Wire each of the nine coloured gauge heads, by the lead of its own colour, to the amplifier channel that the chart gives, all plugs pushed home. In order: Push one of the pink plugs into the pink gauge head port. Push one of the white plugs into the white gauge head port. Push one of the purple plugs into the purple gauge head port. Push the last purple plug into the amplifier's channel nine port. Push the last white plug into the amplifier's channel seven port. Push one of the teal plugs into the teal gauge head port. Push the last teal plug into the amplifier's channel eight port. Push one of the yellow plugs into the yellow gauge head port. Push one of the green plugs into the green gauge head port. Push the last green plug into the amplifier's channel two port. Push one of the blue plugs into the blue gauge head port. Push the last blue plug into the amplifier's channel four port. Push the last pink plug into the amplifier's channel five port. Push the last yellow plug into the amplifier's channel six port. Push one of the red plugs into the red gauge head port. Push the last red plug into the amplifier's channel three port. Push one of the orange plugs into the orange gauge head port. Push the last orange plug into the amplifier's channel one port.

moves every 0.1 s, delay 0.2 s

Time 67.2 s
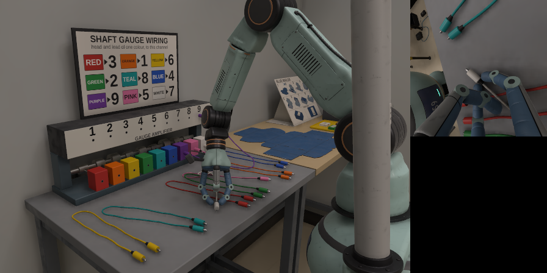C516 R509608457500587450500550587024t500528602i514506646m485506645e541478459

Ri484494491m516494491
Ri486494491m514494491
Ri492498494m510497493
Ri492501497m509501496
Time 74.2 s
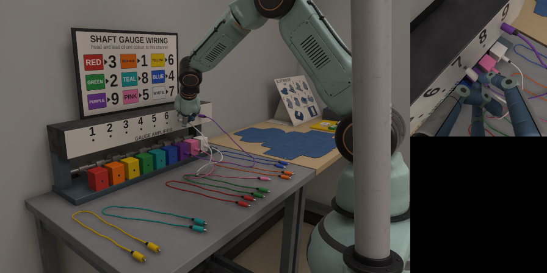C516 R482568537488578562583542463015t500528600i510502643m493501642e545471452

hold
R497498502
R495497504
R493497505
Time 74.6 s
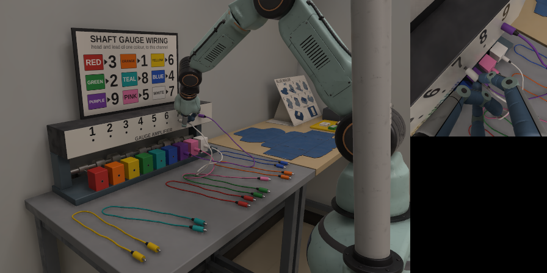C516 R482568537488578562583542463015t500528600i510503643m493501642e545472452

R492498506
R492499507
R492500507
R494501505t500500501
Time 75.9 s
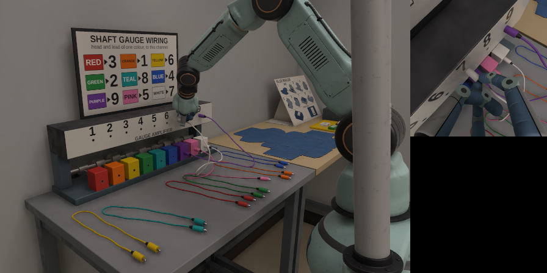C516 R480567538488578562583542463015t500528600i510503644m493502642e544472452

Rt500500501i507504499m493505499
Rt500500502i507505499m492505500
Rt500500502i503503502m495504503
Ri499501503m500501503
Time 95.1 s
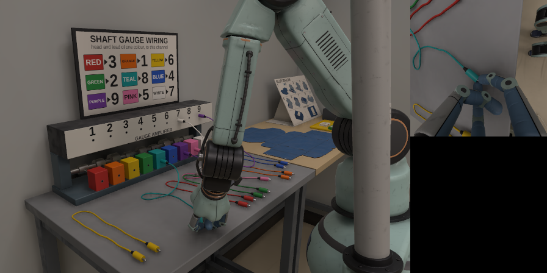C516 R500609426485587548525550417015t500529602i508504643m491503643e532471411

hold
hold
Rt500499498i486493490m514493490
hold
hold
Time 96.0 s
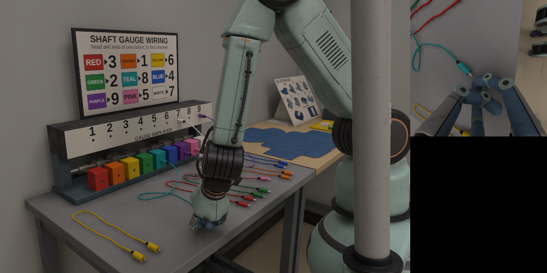C516 R500609426485587548525550417010t500528601i504498639m494499640e532471411

Rt500500498
hold
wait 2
R500494500
R500488499t500500501
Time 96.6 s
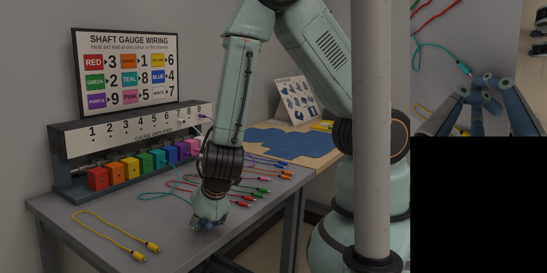C516 R500609426485587548525550417011t500528600i504497639m494498640e532471411

R501483497
R502482495t500500502
R501488496
hold
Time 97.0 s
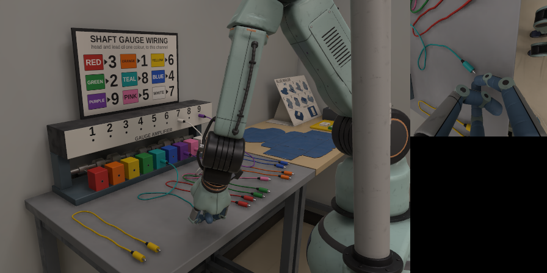C516 R500604426485587548525550417011t500528601i504497639m494498640e536468411

Rt500500498
hold
Ri503507505m496508505
Ri510511507m492510506
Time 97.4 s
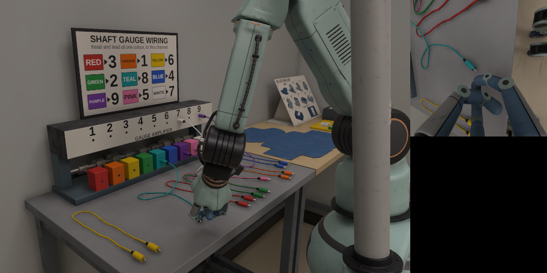C516 R501601425485587548525550417011t500528602i504497639m494498640e539466411

Ri510510506
Rt500500501
hold
Rt500500502
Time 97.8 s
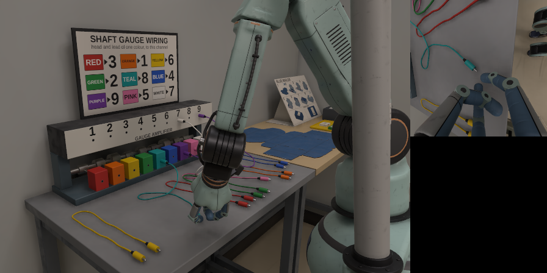C516 R501601425485587548525550417022t500528600i513507646m487507646e539466411

Rm499501500
hold
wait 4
R500497500500505500500
R500493501500511500500
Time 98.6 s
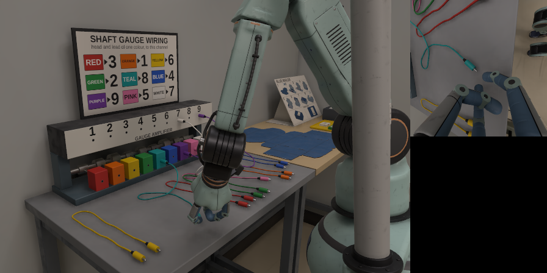C516 R501601425485587548525550417025t500528602i514508647m485509646e539466411

R499490502500518500500
R498488503500524500500
R497487504500530500500
R497488506500534500500
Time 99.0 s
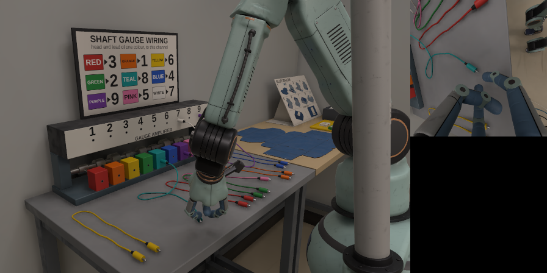C516 R501598425495587550508550414026t500528602i515508647m485509646e539466412

R497489507500535499500
R496491509499535499500
R496493509500535500500
R496493510500536500500
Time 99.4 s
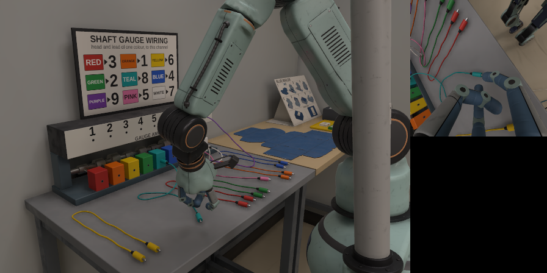C516 R500593428520587546466550420025t500528602i515508647m485509646e537467414

R496495511500535500500
R496496512500535500500
R497497512500535499500
R497497511500534499500
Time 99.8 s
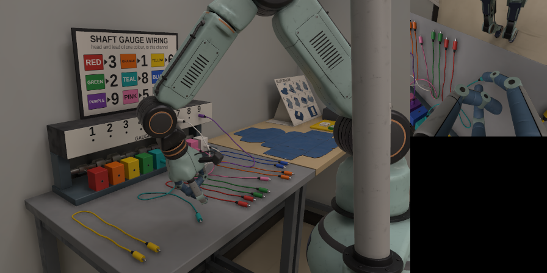C516 R499590432540587529429549449026t500528602i515508647m485509646e533471420

R496498512500535500500
R497500512500535500500
R498501512500535500500
R497502512500535500500
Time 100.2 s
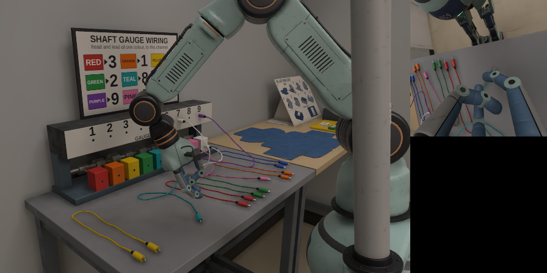C516 R497589436549587508415550486026t500528602i515508647m485509646e529474428

R498504512500535500500
R498505511500535500500
R499506510500535500500
R499508509500535500500
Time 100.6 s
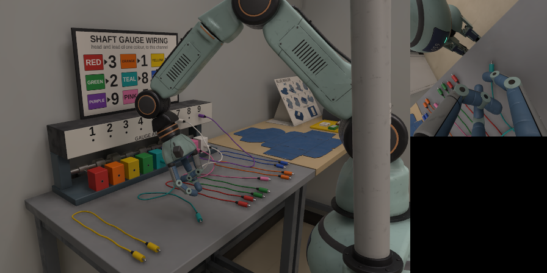C516 R496590441546587479421550536026t500528602i515508647m485509646e529477437

R500511508500535500500
R499513507500534501500
R500512505500530501500
R501512503500525500500
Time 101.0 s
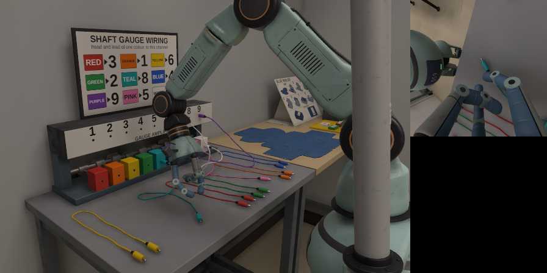C516 R495594444529586459451550571026t500528602i515508647m485509646e532478445

R501513501500518500500
R501513500500511500500
R500508500501505500500
hold
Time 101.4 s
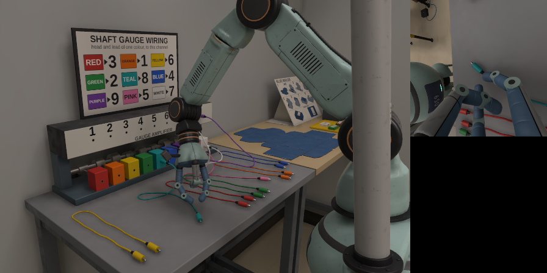C516 R495600445514586451477551583026t500528602i515508647m485509646e534478449

hold
hold
R500503496
R501507492
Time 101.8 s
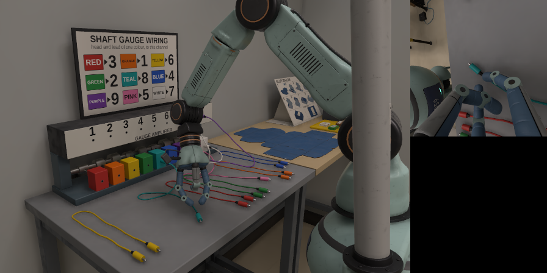C516 R495601445512587452479550584026t500528602i515508647m485509646e534478449

R501510491499501501500
R502510493
R501509495500500500500
R500508497
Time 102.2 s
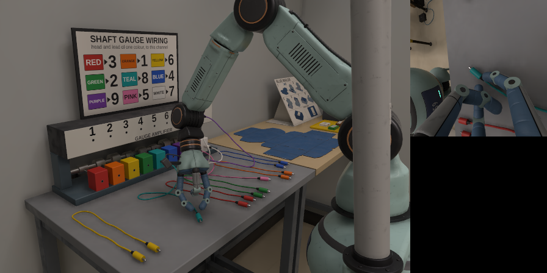C516 R495604442512587451479550584026t500528602i515508647m485509646e533479449

R500508499
R500507500
hold
Ri501504501m500503502
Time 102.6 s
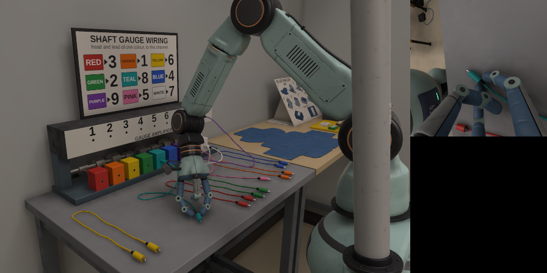C516 R495607441512587451479550584025t500528602i514508646m485508646e531481449

R501503499i502507502m499505503
Ri503509502m499506503
Ri491500500m509499500
Ri484494491m516494491
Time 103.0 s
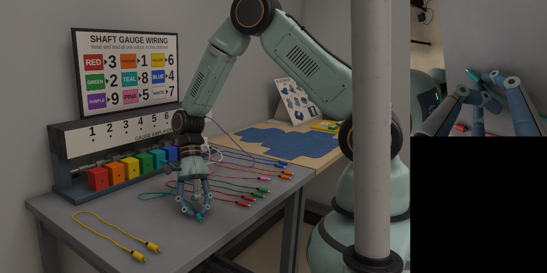C516 R496608441512587451479550584023t500528602i515506646m487506646e531481450

Rm514494491
Ri491498494m509497494
R500500500i492501497m509501496
Rt500500499
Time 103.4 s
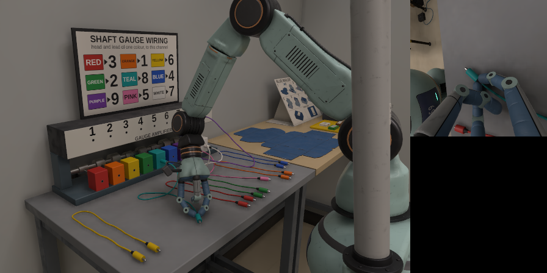C516 R496609441512587451479550584015t500528602i509502643m492502643e531481450

Rt500500498m509500496
hold
hold
hold
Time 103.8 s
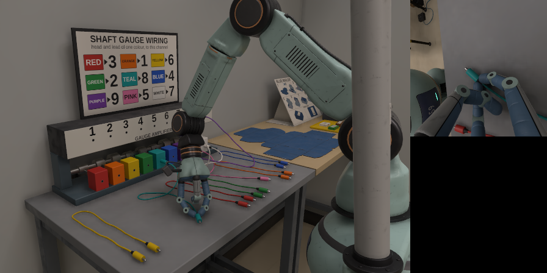C516 R496609441512587451479550584016t500528601i510504644m492503644e531482450

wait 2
Rt500500502i488495495m510496495
Rt500500499i485494490m515493490
Rm515494490
Ri487497491
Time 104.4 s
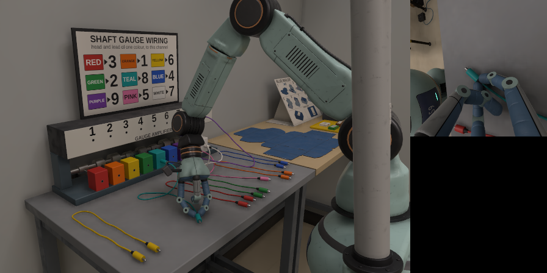C516 R496609441512587451479550584015t500528601i510503644m492503644e531481450

Ri487499493m515499492
Rt500500501
hold
hold
hold
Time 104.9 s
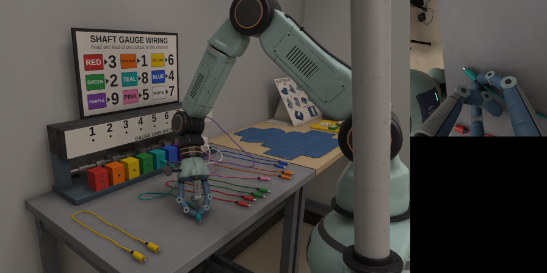C516 R496609441512587451479550584014t500528600i509500642m492499642e531482450

R499491501
R499480503500499500500
R499470506500492500500
R499464510500485500500
R499462514500477500500
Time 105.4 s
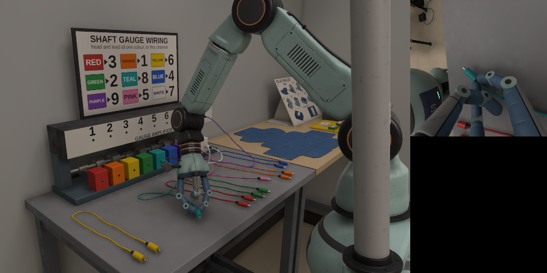C516 R495606441512587451479550584014t500528601i509500642m492499642e533479449

R499461519500470500500
R501464522500467499500
R503468524500466499500
R504472525500465499500
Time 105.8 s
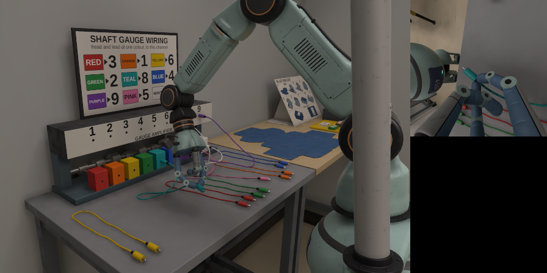C516 R495590446523587456457549576014t500528600i509500642m492499642e536475445

R504475527500465499500
R505478527500466499500
R506480527500466499500
R507483528500465500500
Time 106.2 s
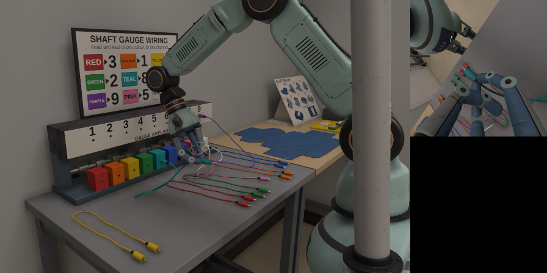C516 R497575459544587477423549540014t500528601i509500642m492499642e536474443

R508485529500465500500
R509486529500465500500
R509488530500464499500
R509490529499465499500
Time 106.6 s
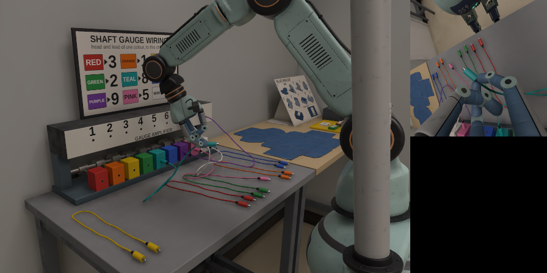C516 R500568470549587497413549503014t500528601i509500642m492499642e539471441

R509491530497465498500
R509493530496465497500
R508494531496465496500
R508495530496466495500
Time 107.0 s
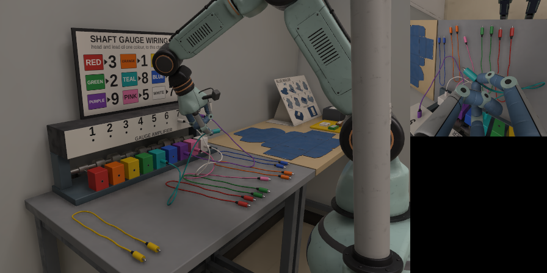C516 R503563484545587521423549459014t500528600i509500642m492499642e545466439

R507496530496466494500
R507497531496467493500
R506498531497467492500
R506500532498466491500
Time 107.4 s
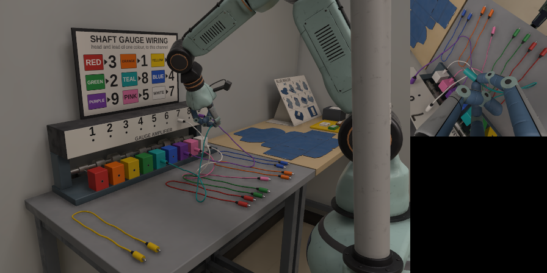C516 R507560497536586536458549424014t500528601i509500642m492499642e551463439

R504501532499466490500
R503502532501466490500
R501503532502467491500
R498505533503467492500
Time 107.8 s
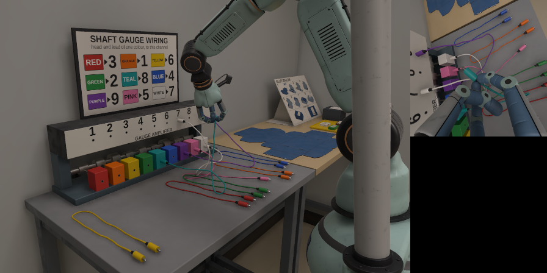C516 R509560512526584548507548412014t500528600i509500642m492499642e555462440

R495507534503466493500
R491509535504466494500
R486510534504468495500
R481511532503477497500
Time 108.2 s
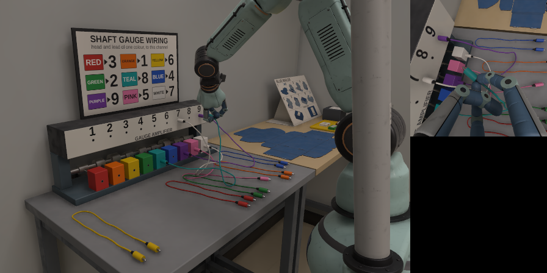C516 R507562528507580560559545433014t500528601i509500642m492499642e557462443

R477511530502486499500
R478509523501493501500
R482506517
R490503508
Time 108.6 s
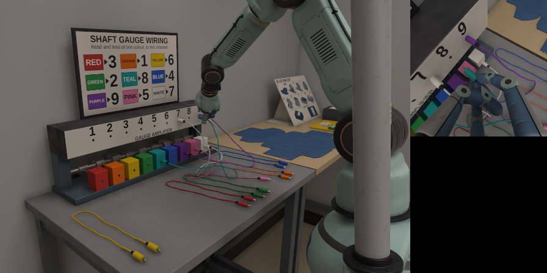C516 R499566542490577563581543460014t500528600i509500642m492499642e554467451

hold
hold
hold
R499499503498500497500
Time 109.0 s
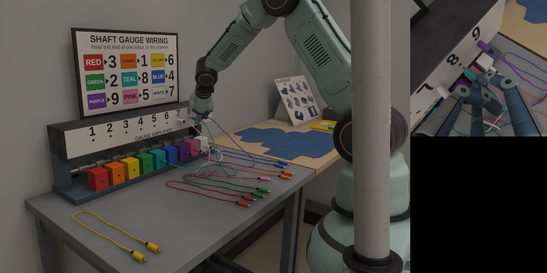C516 R494568546488577563581544462014t500528600i509500642m492499642e551470454

R497500505496499495500
R496501504497499496500
R496500503
R496499502
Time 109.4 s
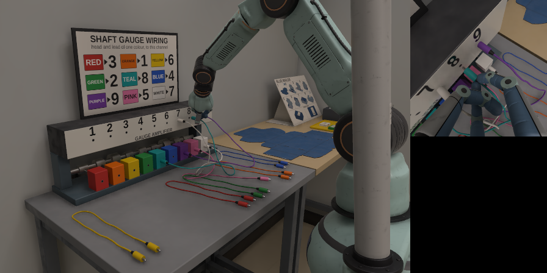C516 R494567547490579561583540461014t500528601i509500642m492499642e550471456

R496499503
hold
hold
hold
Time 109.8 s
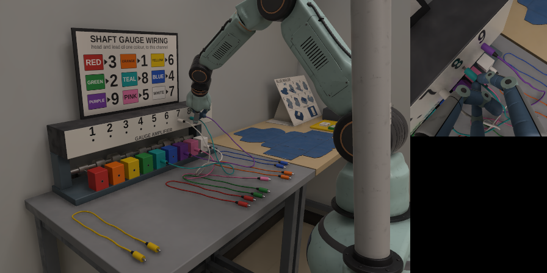C516 R492567548491580560584538461014t500528600i509500642m492500642e548472457

hold
R497500502
R495500504
R493499505
R492499506
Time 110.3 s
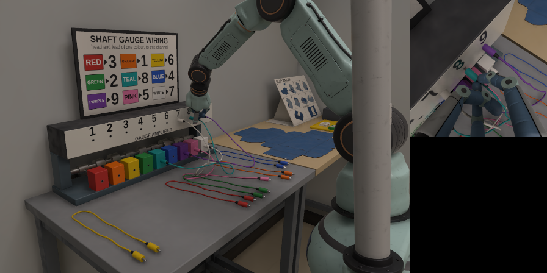C516 R491567549491580560584538461014t500528601i509502643m492501643e548473457

R492500506
R492500506
R494500505
hold
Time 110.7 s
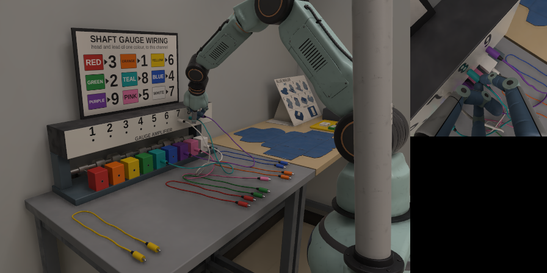C516 R489567550492580560584538461016t500528600i509505643m492504643e547474458

R500502501t500500501
R503503499t500500502
R503503499
Ri486497493m513497493
